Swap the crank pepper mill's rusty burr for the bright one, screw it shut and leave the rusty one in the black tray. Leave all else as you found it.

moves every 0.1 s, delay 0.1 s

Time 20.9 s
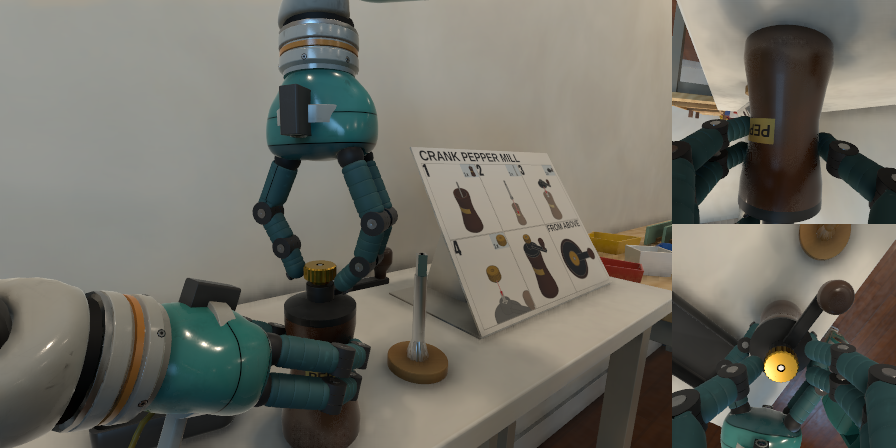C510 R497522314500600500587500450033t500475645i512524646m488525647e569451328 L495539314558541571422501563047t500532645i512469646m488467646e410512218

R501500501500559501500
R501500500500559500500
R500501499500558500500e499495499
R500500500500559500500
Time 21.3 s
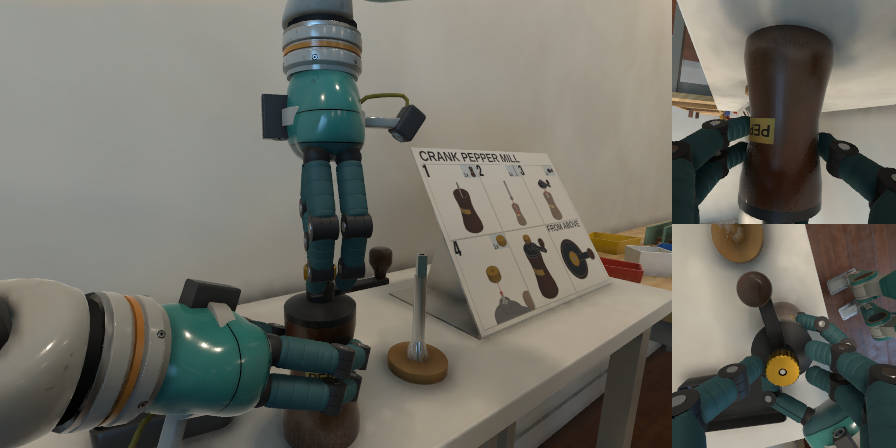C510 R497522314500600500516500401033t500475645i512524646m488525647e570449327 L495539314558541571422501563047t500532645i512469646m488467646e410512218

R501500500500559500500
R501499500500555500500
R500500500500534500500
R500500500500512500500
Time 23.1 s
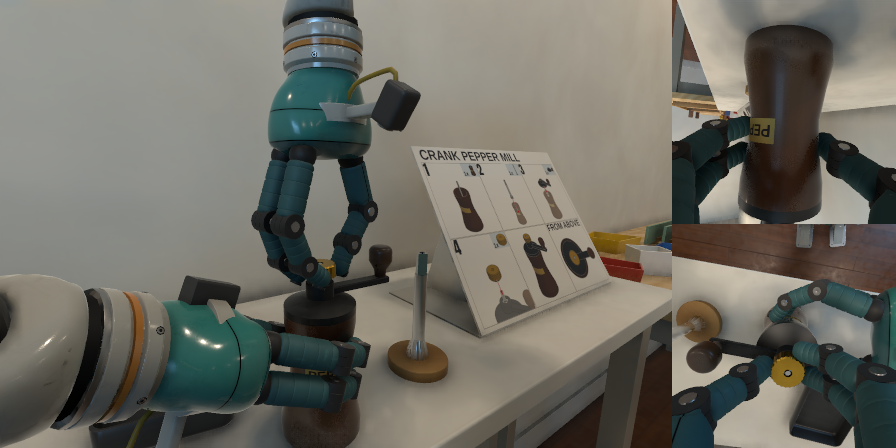C510 R498521314500600500428500430017t500483645i512515645m488520647e570447326 L495539314558541571422501563047t500532645i512469646m488467646e410512218

R499500500500454500500i500496499
R499500500500443500500
R499500500500441500500t500512495
R499500500500441500500t500514495i500494498m500487496
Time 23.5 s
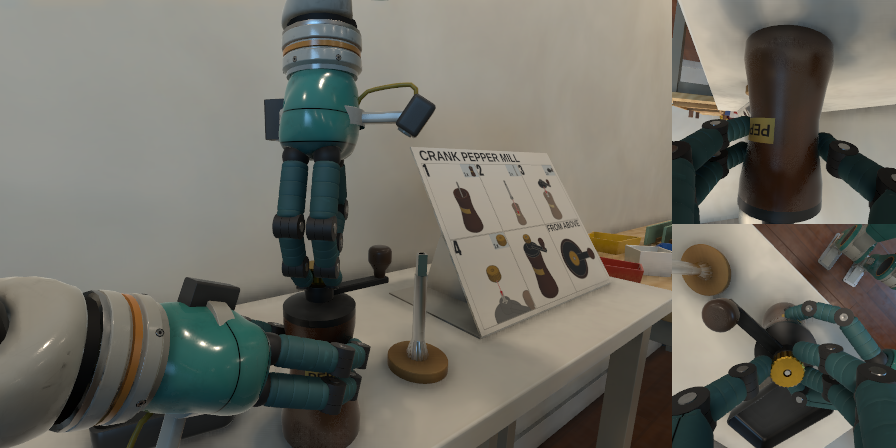C510 R497522314500600500488500401017t500483645i512515645m488519646e569448327 L495539314558541571422501563047t500531645i512469646m488467646e410512218

R499500499500441500500t500515494i500493497m500486495e500503501
R500500498500441499500t500516493i500492497m500485495
R500500498500441499500
R500500498499441499500e499502501
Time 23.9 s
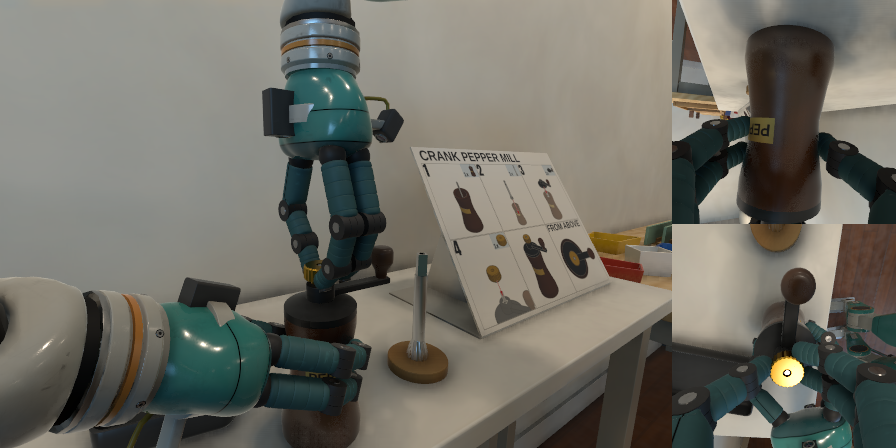C510 R497521314500600500569500428016t500483645i512514645m488519646e569450327 L495539314558541571423500563047t500531645i512469646m488466646e410512218

R500500498499441499500
R501500498500441500500
R501501498500441500500
R502501498500441499500e499501500
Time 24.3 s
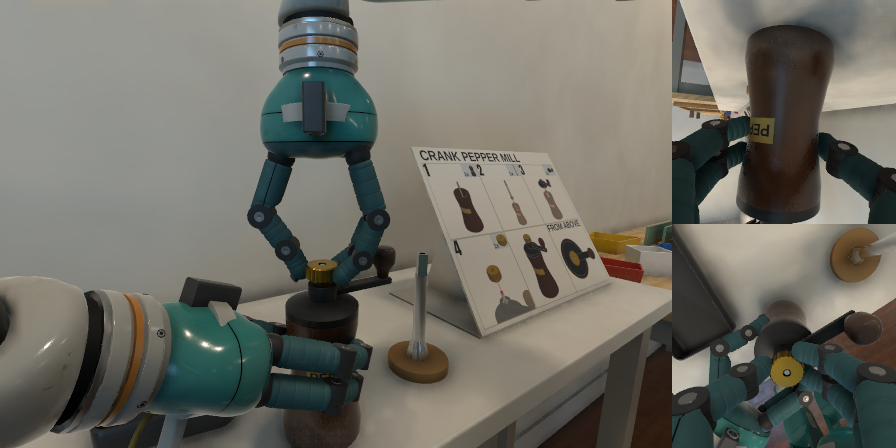C510 R497521314500600500600500508016t500483645i512514645m488518646e569451328 L496539314558541571423500563047t500531645i512469646m488466646e410513218

R502500498500441499500
R502500498499441499500
R502501499499441499500
R502501499500441499500e501502501
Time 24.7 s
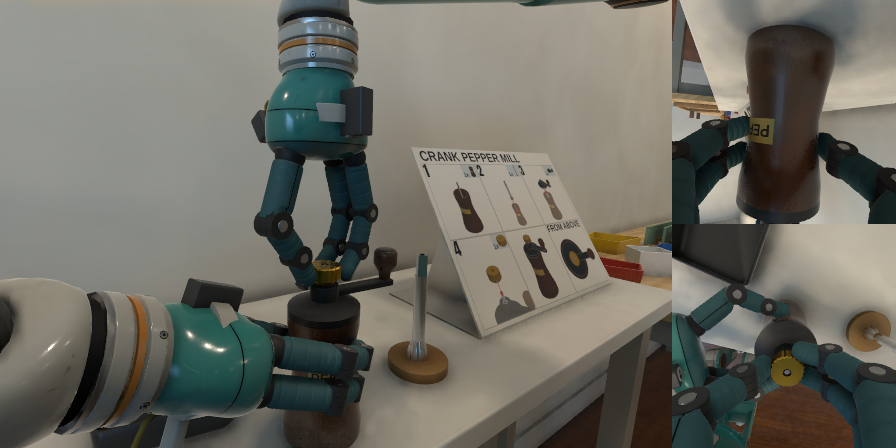C510 R497521313500600500557500582016t500483645i512514645m488518646e569453328 L496539314558541571423500563047t500531645i512469646m488466646e411513218

R503500499500441499500
R503500500500441499500
R503500500500441499500
R503500500500441499500e503501500
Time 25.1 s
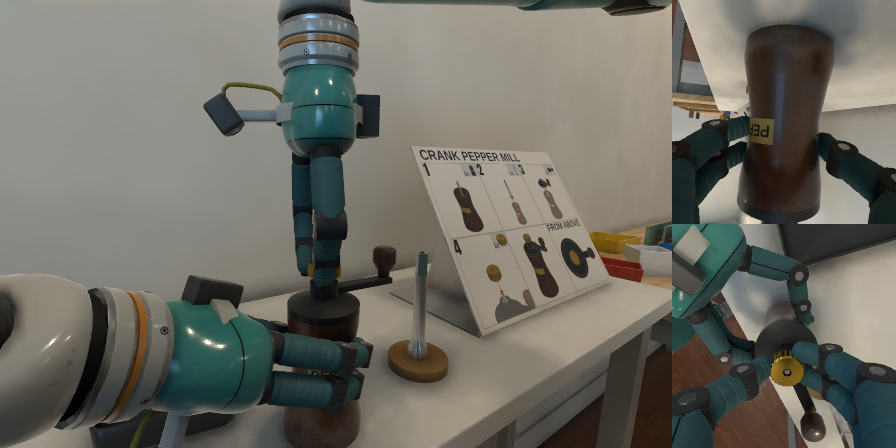C510 R497521313500600501472499596016t500483645i512515645m488519646e569454329 L496539314558541571423500563047t500531645i512469646m488466646e411513219

R502500501499441499500
R502500501499441499500
R502500501500446500500 L499501500
R502500501500466500500e502500499
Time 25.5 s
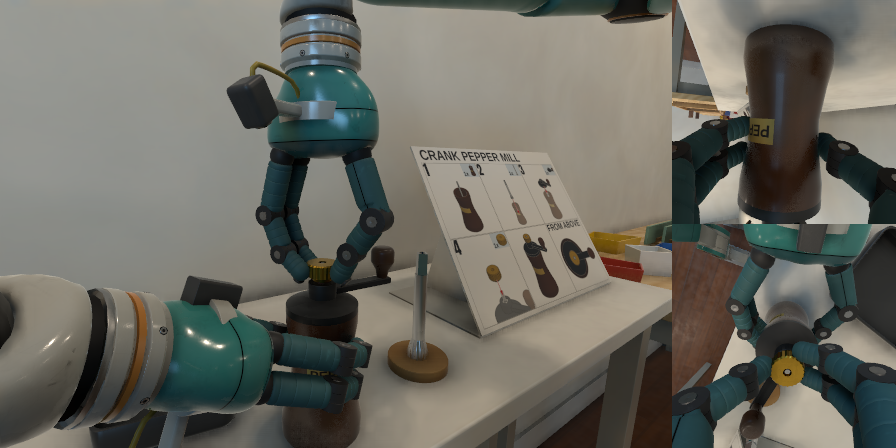C510 R497521313500600500408500539016t500483645i512515645m488519647e570456329 L495539314558541571422501563047t500531645i512469646m488466646e411513219

R501500501500488500500
hold
R501500501500500499500
hold
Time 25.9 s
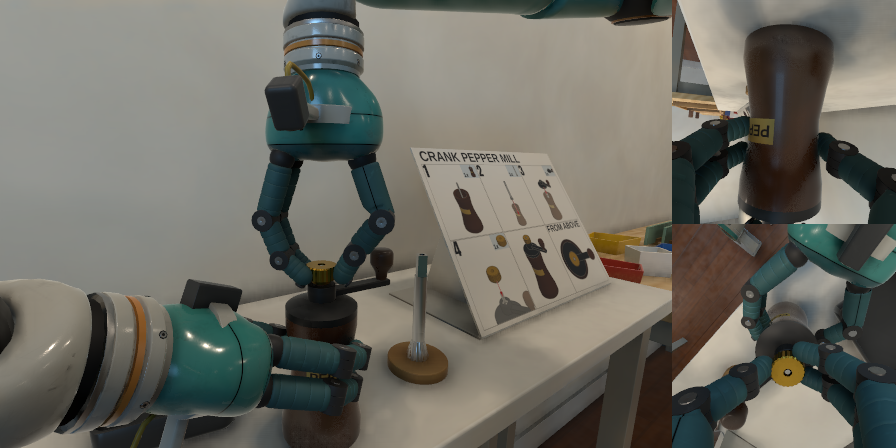C510 R498522313499600500402499520016t500484645i512515645m488519647e571456329 L495539314558541571422501563047t500531645i512469646m488466646e411512218

hold
R501500501500499500500t500512495i500494498m500488496
R501500501500498500500t500504499i500498500m500496499
R501500501500500500500t500499500i500501500m500501500
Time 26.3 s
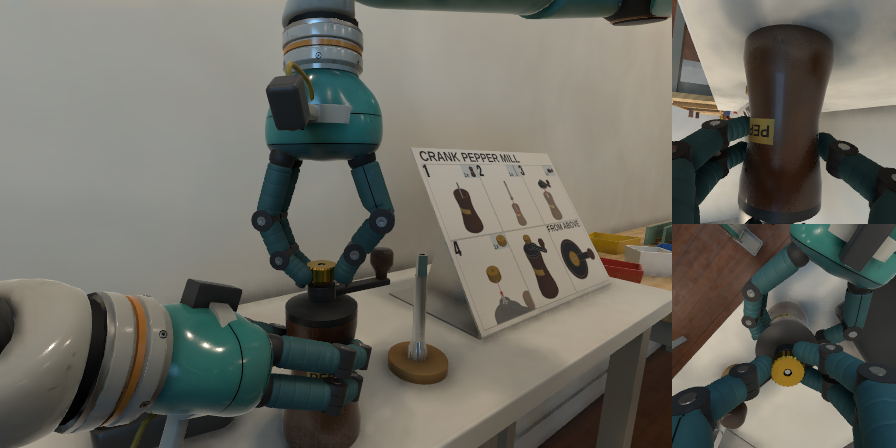C510 R498522313499600500402499518017t500483645i512515645m488519647e570456329 L495539314558541571422501563047t500531645i512469646m488467646e411512218

R501500501500507500500t500498500i500502500m500502500
R501500500500528500500t500497500i500503500m500503500
R501500500500548499500t500496500i500503500m500503500
R500500500500558500500t500494500i500505500m500504499e498495499
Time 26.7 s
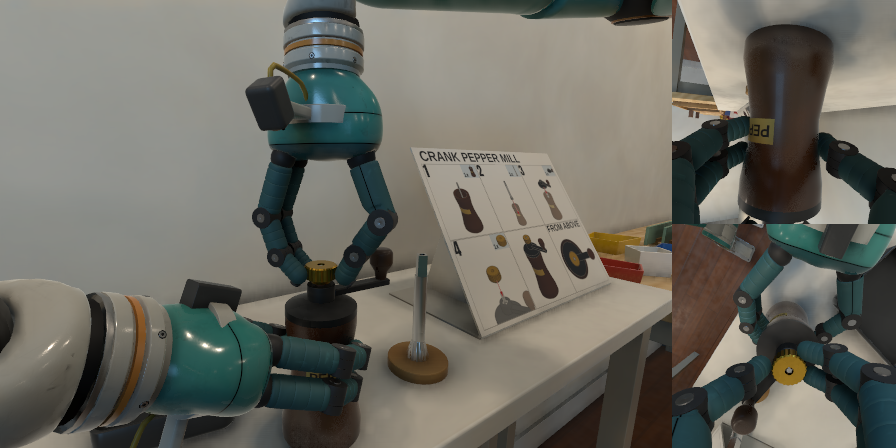C510 R498522313500600500410499544023t500480645i512519646m488523647e571456329 L495539314558541571423501563047t500531645i512469646m488467646e411512218

R500500500500560500500i500505500
R500500500500559500500i500505500m500501500
R499500500500559500500
R499500500500560500500t500499500i500501500e499494499
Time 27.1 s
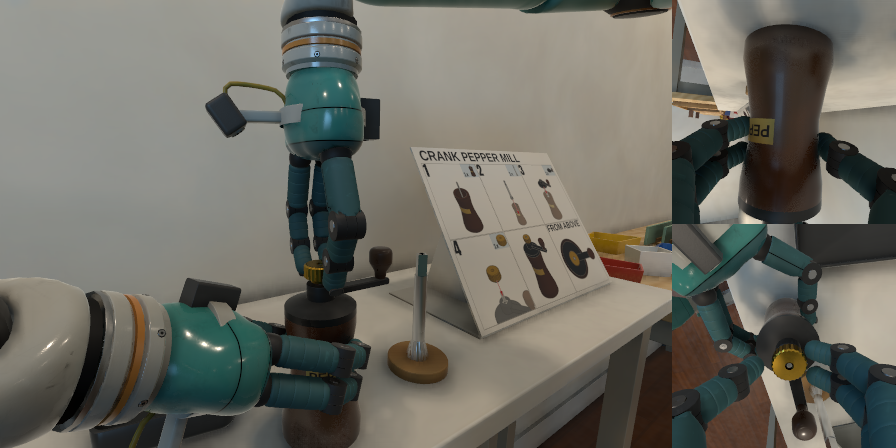C510 R498521313500600500478500597033t500475645i512525646m488525646e570455329 L495539314558541571422501563047t500531645i512469646m488467646e410512218

R499500500501560501500i500499500m500499500
R499499500501560501500
R500499500500559500500
R500500501500559500500e498494498
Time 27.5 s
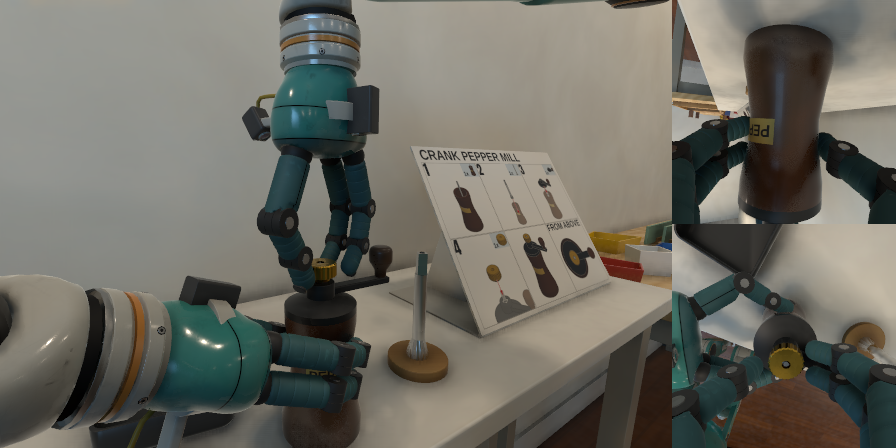C510 R497521313500600500563500578033t500475645i512525646m488525647e570453328 L495539314558541571422501563047t500531645i512469646m488467646e410512219

R499501501500560500500
R499500500500560501500
R500500500500560500500
R500500501500560500500e499494498
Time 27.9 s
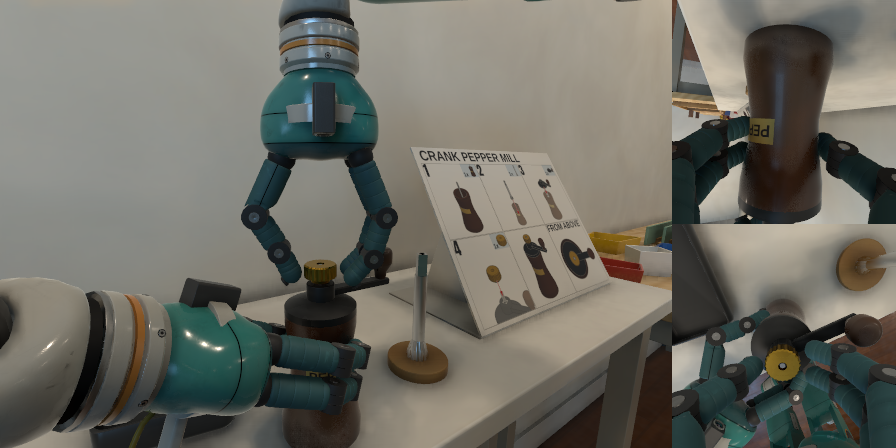C510 R497521314500600500600500500033t500475645i512525646m488525647e569452328 L495539314558541571422501563047t500531645i512469646m488467646e410512218

R500500501500559500500
R501500500501559500500
R501500500500560500500
R500500500500560501500
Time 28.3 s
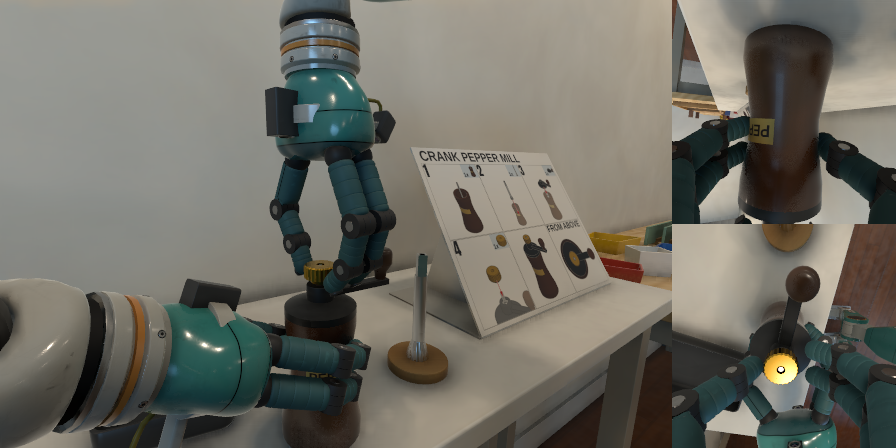C510 R497522314500600500562500422033t500475645i512525646m488525647e569450327 L495539314558541571422501563047t500531645i512469646m488467646e410512218

R500500500500559501500e500494498 Lt500469489m500526492
R501500500500559500500
R501500500500556500500
R500499501500535500500
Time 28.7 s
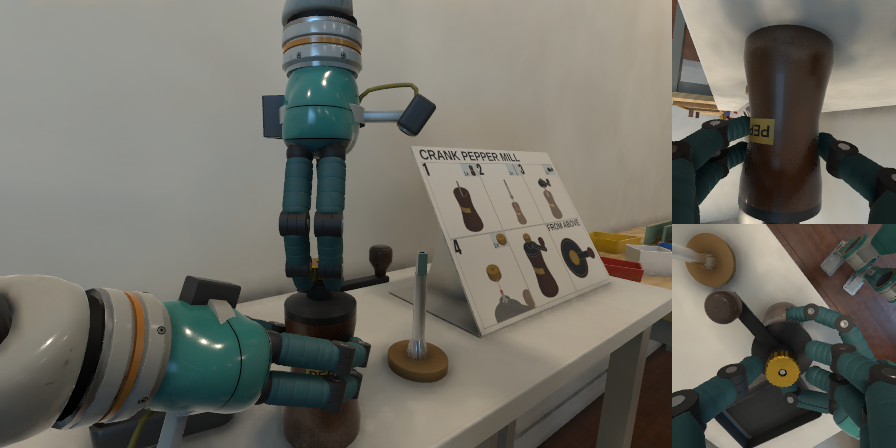C510 R498521314500600500478500402033t500475645i512525646m488525647e570448327 L495539314558541571422501563047t500531645i512469646m488467646e410512219

R500500500500512500500
R500500500500502500500
hold
Rt500503501i500497501m500496500
Rt500504501i500491501m500495500
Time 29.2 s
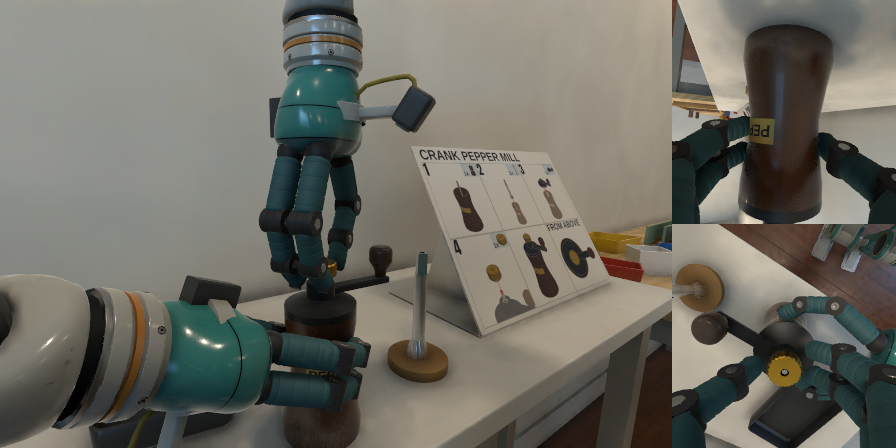C510 R498521314500600500458500409033t500475645i512525646m488525647e570447327 L495539314558541571422501563047t500531645i512469646m488467646e410512218

Rt500505500i500495500m500495500
Rt500506500i500494500m500495500
Rt500502500i500498500m500499500
Rt500506498i500495499m500496499
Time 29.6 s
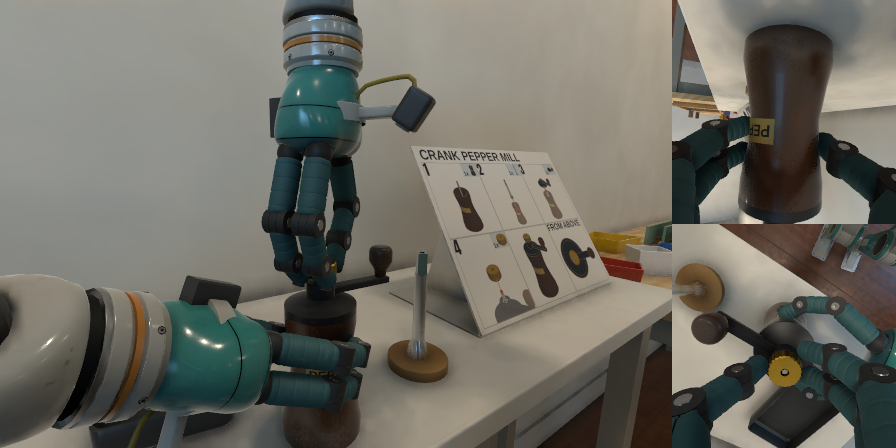C510 R498521314500600500458500409022t500479646i512518647m488519647e570447327 L495539314558541571422501563047t500531645i512469646m488467646e410512218

Rt500512495i500491497m500491497
Rt500517493i500488495m500487495
R500500500500496500500t500515494
R499500500500475500500t500516493i500490496m500486495
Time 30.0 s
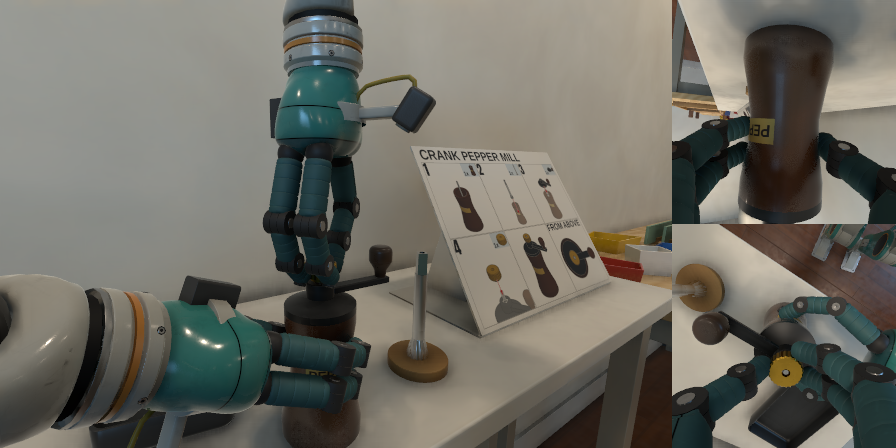C510 R498521314500600500459500409017t500482645i512513646m488519646e570447327 L495539314558541571422501563047t500531645i512469646m488467646e410512218

R499500500500453500500e499501500
R499500500500443500500
R499500499500440500500i500491497m500486495
R499500499500440499500
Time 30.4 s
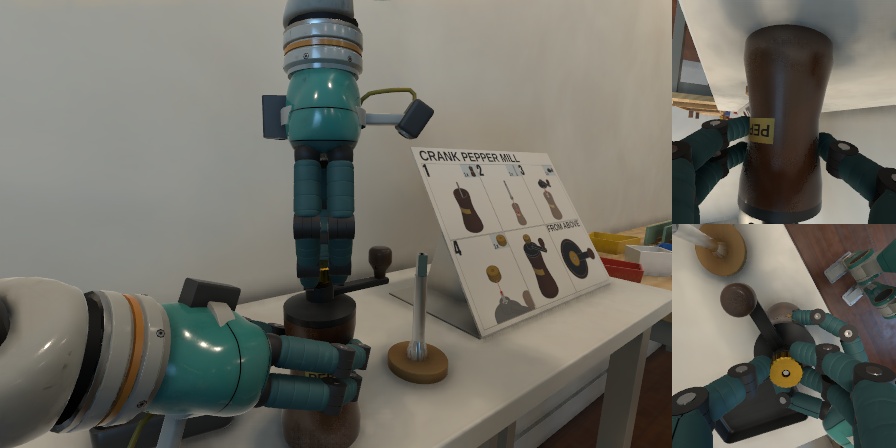C510 R498522314499600500515500401016t500482645i512513645m488518646e570449327 L495539314558541571422501563047t500531645i512469646m488467646e410512218

R499500498500440499500e497501501
R499500498500440499500
R500500498499440500500
R501500498499440500500
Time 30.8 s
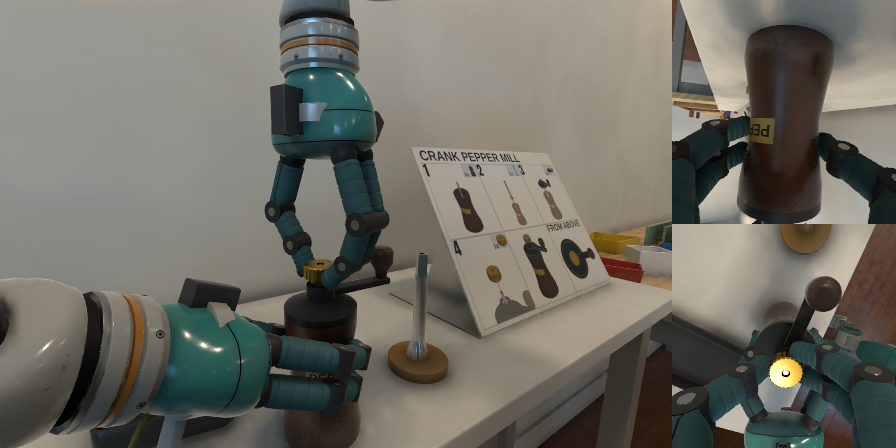C510 R497521314500600500587500451016t500482645i512513645m488518646e569450327 L495539314558541571423501563047t500531645i512469646m488467646e410513218

R501500498500440499500e500502501
R501500497500440499500
R501500497500440499500
R502501498500440499500
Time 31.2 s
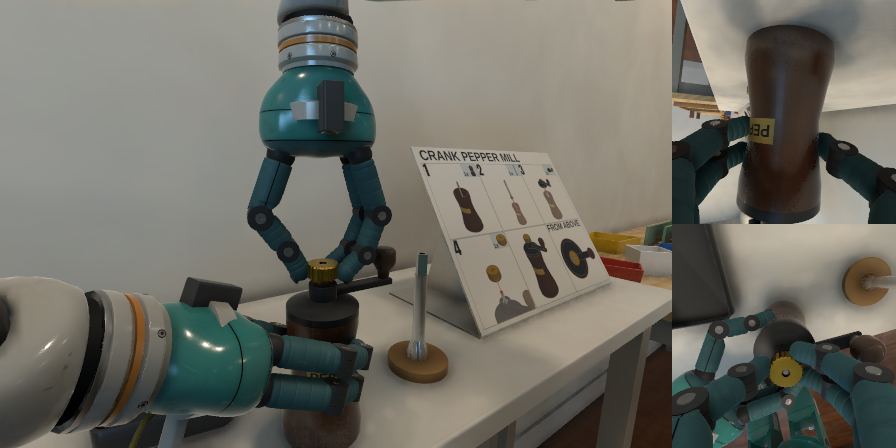C510 R497521314500600500593500537016t500482645i512513646m488518646e569452328 L496539314558541571423500564047t500531645i512469646m488466646e410513218

R502501499499440499500e502503501
R503500499499440499500
R503500499500441499500
R503501499500441499500e502502500
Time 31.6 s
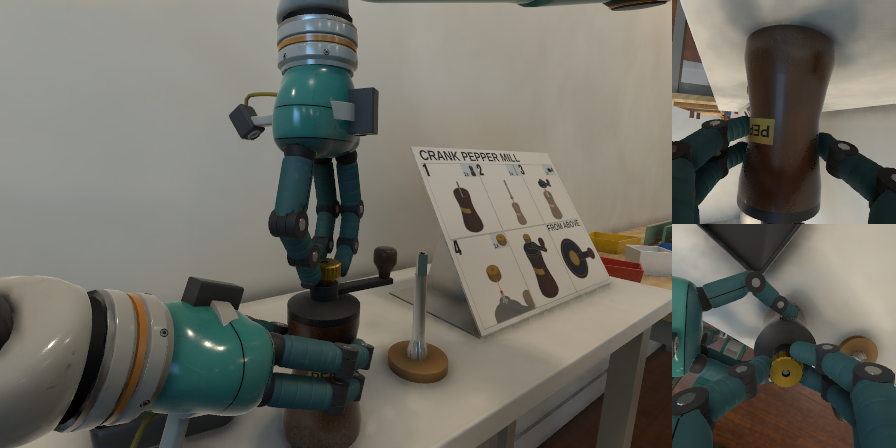C510 R497521314500600500528500596016t500482645i512513646m488518646e569454329 L496539314558541571423500564047t500531645i512469646m488466646e411513218

R503501499500440499500
R503500500499440499500
R503500501499440499500e502501500
R502500501500440499500
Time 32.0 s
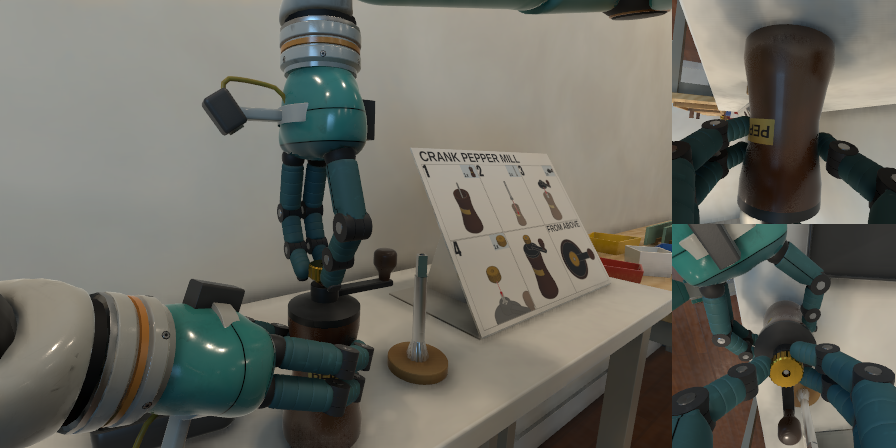C510 R497521313500600500443500582016t500483645i512513646m488518646e570456329 L496539314558541571423500563047t500531645i512469646m488466646e411513219

R502500501500444499500
R502500501500466499500
R502500501500488500500
R501500501
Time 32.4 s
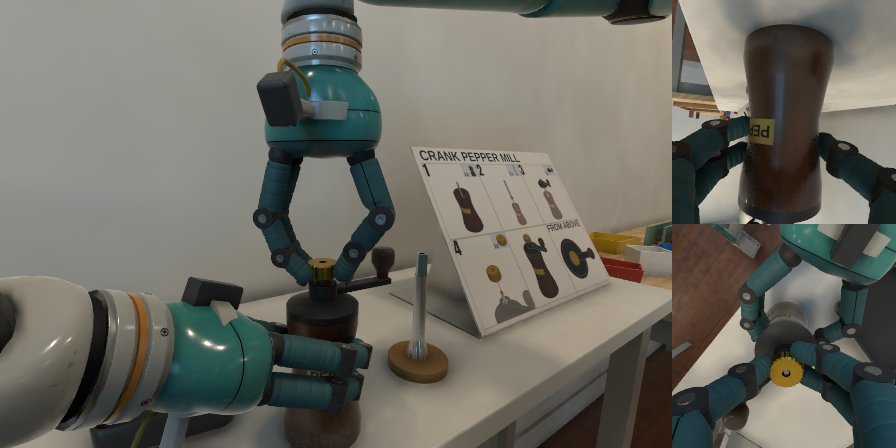C510 R497521313500600500402500522016t500483645i512513646m488518646e570456329 L496539314558541571423501563047t500531645i512469646m488467646e411512219

hold
Rt500511496i500493498m500489497
R501500501500499499500t500504499i500498499m500496499
R501500501500498499500t500499500i500501500m500501500
R502500501500500499500t500498500i500502500m500502500
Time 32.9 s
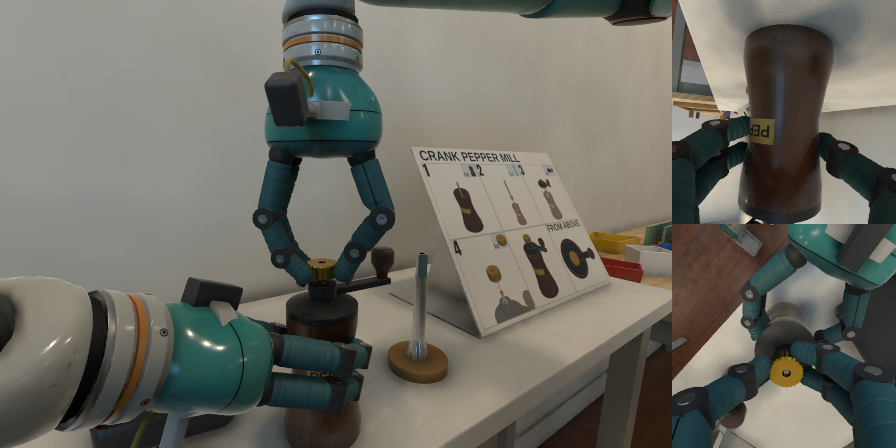C510 R497521313499600500402499518017t500482645i512514646m488519647e570456329 L496539314558541570423501563047t500531645i512469646m488467646e411512219

R502500501500507500500t500497500i500502500m500503500
R501500501500528500500t500496500i500503500m500503500
R500500500500549500500t500495500i500508500m500504500e499495499
R500500500501558500500i500509499
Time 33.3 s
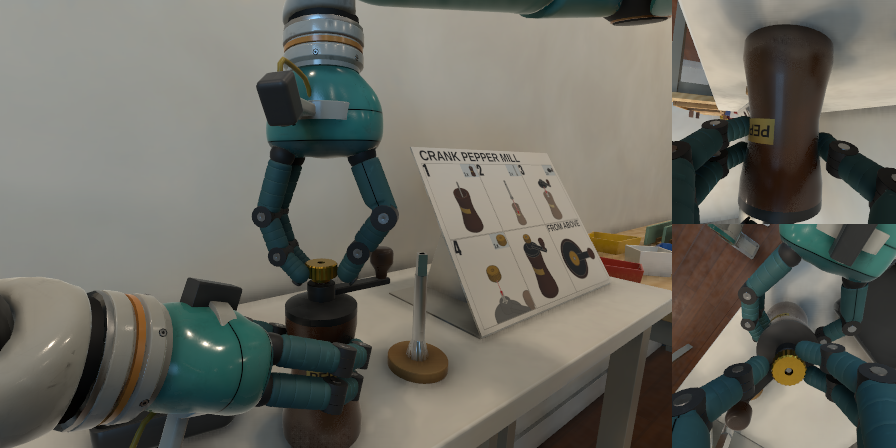C510 R498521313500600500406500534024t500479645i512518646m488523647e570456329 L495539314558541570423501563047t500531645i512469646m488467646e410512219

R500500500500560500500i500507500m500501500
R500500500500560500500t500499500i500502500
R499500500500560500500e499495499
R499500500500559500500
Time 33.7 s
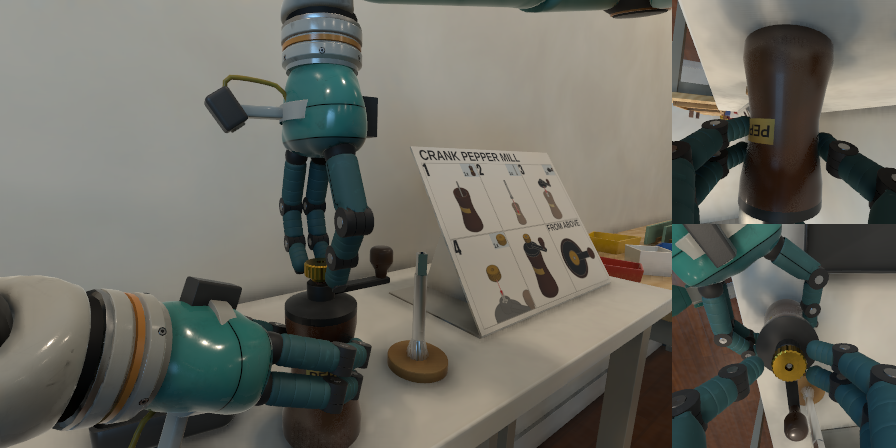C510 R498521313500600500468500595033t500475645i512526646m488525647e570455329 L495539314558541570423501563047t500531645i512469646m488467646e410512219

R499500500500559501500t500499500
R500501500500560500500e499496499
R500500500500560500500
R499500501501560500500
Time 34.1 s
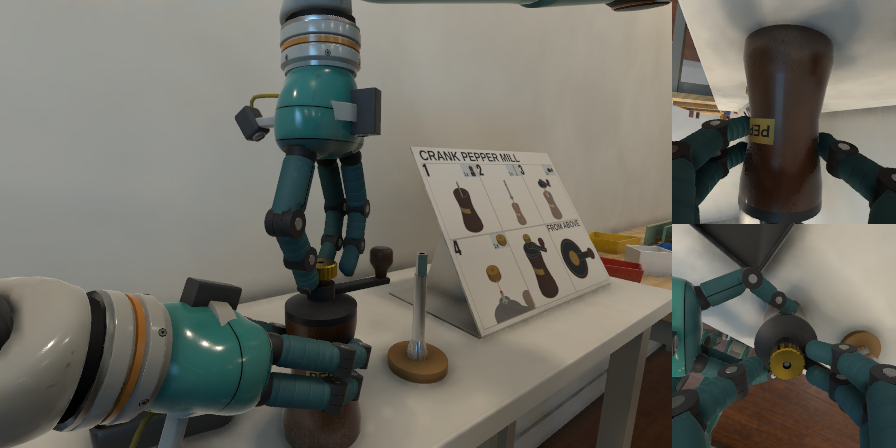C510 R497521313500600500553500584033t500475645i512525646m488525647e569453328 L495539314558541570423501563047t500531645i512469646m488467646e410512218

R499500501501560500500e499495499
R499500501500559500500
R500500500500559501500
R501500500500560501500
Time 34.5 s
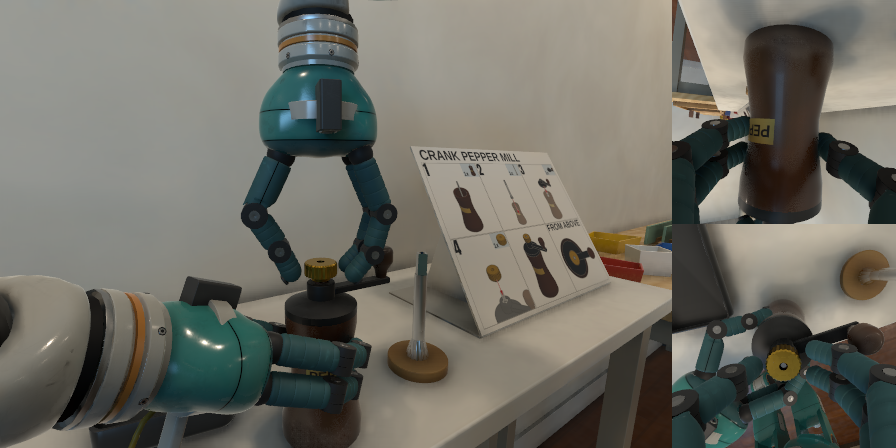C510 R497521314500600500599500511034t500474645i512525646m488525647e569451328 L495539314558541570423501563047t500531645i512469646m488467646e410512219

R500500500500560500500e500494498
R500500501500559500500
R500499501500559500500
R501501500500560500500
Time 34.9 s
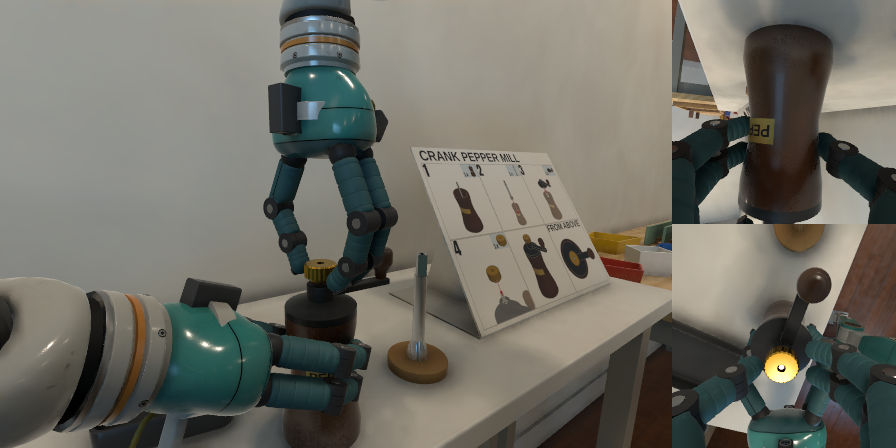C510 R497521314500600500570500429034t500474645i512525646m488525647e569450327 L495539314558541570423501563047t500531645i512469646m488467646e410512218

R500500500500560500500e500493498
R500500500500560500500
R500500500500555500500
R501500500500534500500
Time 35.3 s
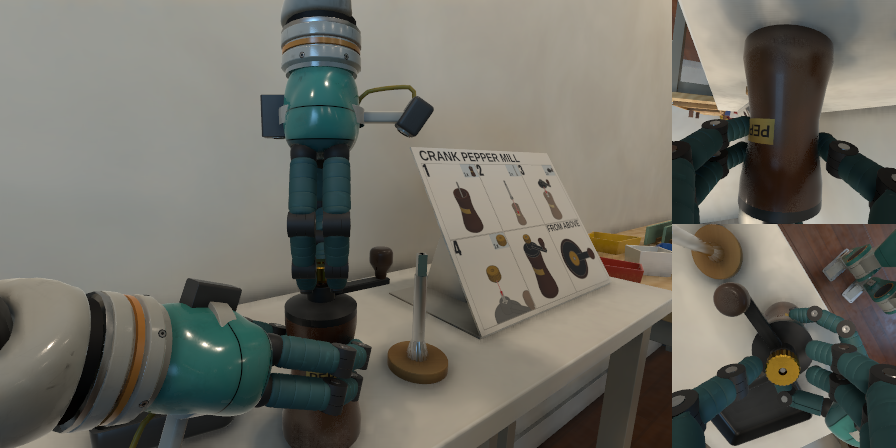C510 R497521314500600500488500401034t500474645i512525646m488525647e569448327 L495539314558541571423501563047t500531645i512469646m488467646e410512218

R500500500500512500500
R500500500 Lm500527491
R500500500500500500500
hold
Rt500503500i500497500m500495499
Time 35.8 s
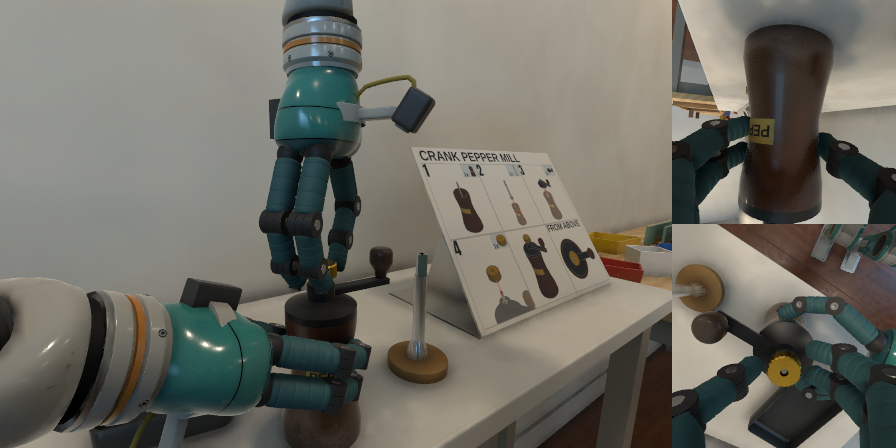C510 R498521314500600500458500409034t500474645i512525646m488525647e569447326 L495539314558541571422501563047t500531645i512469646m488467646e410512218

Rt500504500i500490500m500494499
Ri500494501m500495500
Rt500504500i500496500m500496500
Rt500504500i500497500m500496500
Rt500504500m500496500
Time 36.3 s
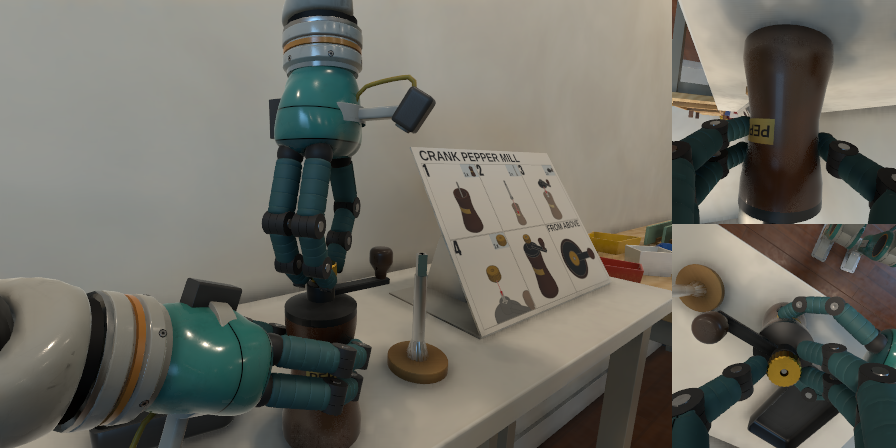C510 R498521314500600500459500409022t500479645i512518647m488519647e570447326 L495539314558541571422501563047t500531645i512469646m488467646e410512218

Rt500503499i500497499m500497499
Rt500509496i500493497m500493497
Rt500515494i500489496m500488495
Rt500515494m500487495
R499500500500496500500t500513495i500493498m500488496
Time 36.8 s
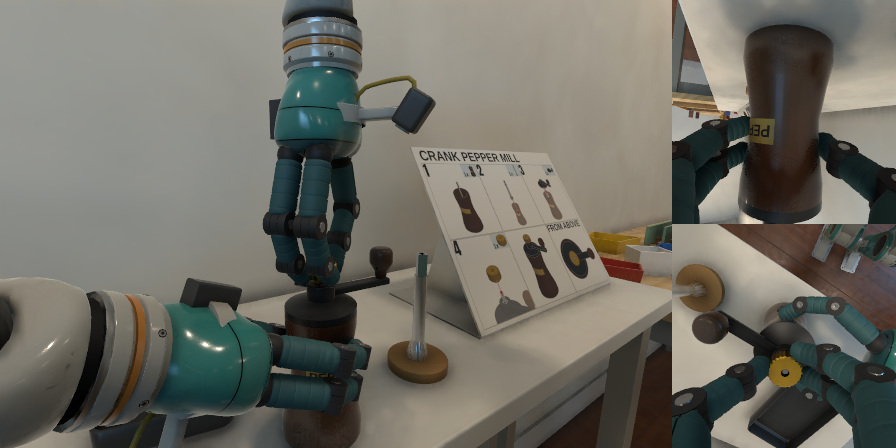C510 R498521314500600500459500409017t500481645i512513645m488518646e570448326 L495539314558541571422501563047t500531645i512469646m488467646e410512218

R499500500500475500500t500510497i500496499m500490497
R499499500500453500500
R499499500500443500500e500502501
R499500500500441500500t500512496
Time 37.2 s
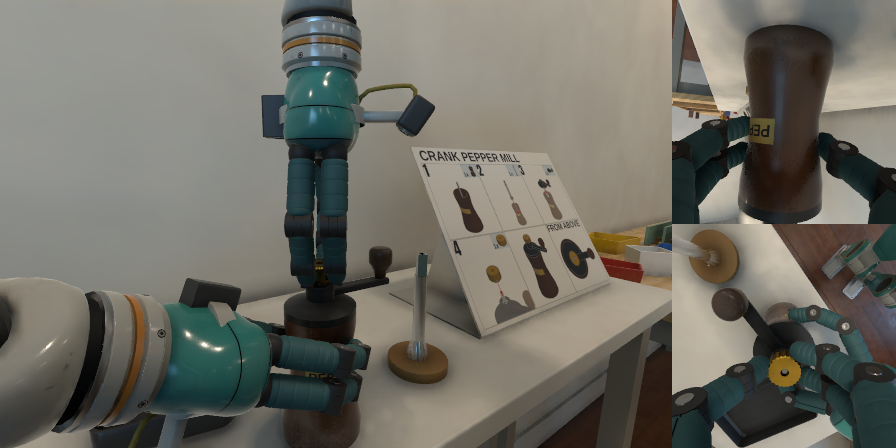C510 R497521314500600500505500400017t500481645i512513645m488517646e570449327 L495539314558541571422501563047t500531645i512469646m488467646e410512218

R499500499500440500500t500513495i500494498m500489496
R499500499500440500500t500515494i500492497m500488496e500503501
R500500499500440499500t500516493m500487495
R500500498500440499500
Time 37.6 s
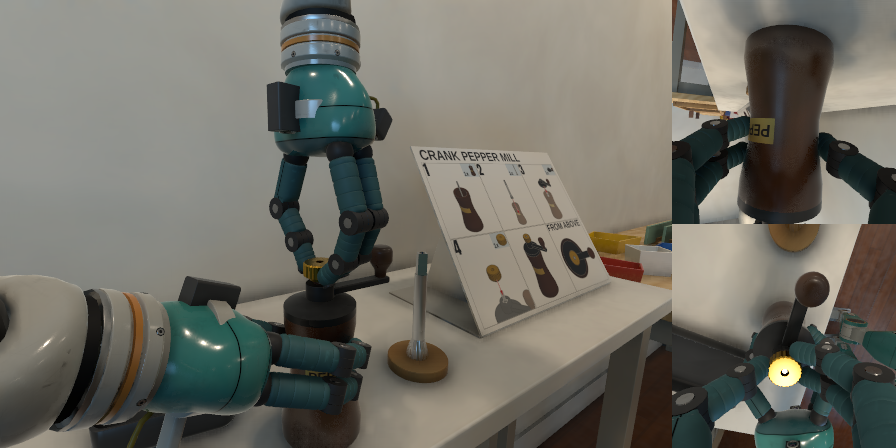C510 R497521314500600500581500441016t500481645i512512645m488517646e570450327 L495539314558541571423501563047t500531645i512469646m488467646e410513218

R500500498499440499500e500503501
R501500498499440499500
R501500498500441500500
R501500498500440500500e501503501
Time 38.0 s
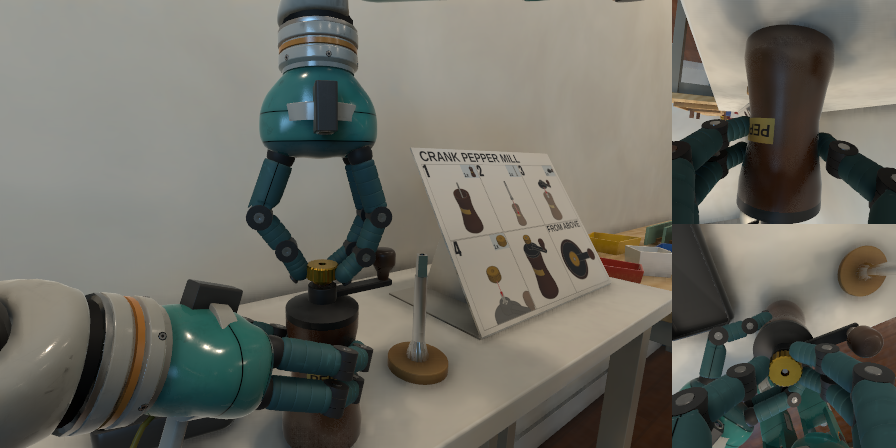C510 R497521314500600500596500527016t500482645i512512645m488517646e569452328 L496539314558541571423500563047t500531645i512469646m488467646e411513218

R502500498499440499500
R502500498499440499500
R502500499500440499500e501502500
R503500499500441499500
